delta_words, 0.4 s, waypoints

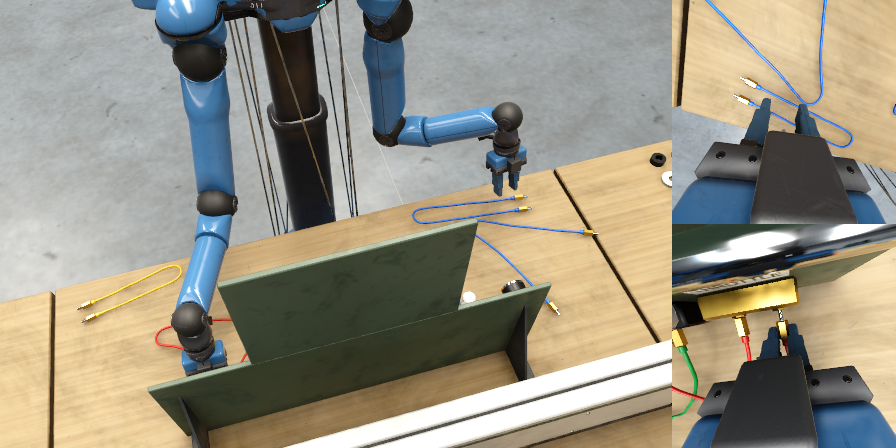R -368 1405 518, 9 94 -32, -97 0 -25, 16. L 388 1339 1037, 11 96 -24, -91 0 -41, 37. Base. Camera 1473, -5 82 57, 100 6 0

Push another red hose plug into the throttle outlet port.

R right 3 up 2 near 12 tipnear 1 close 15 L near 1 tipaway 0 B500500500
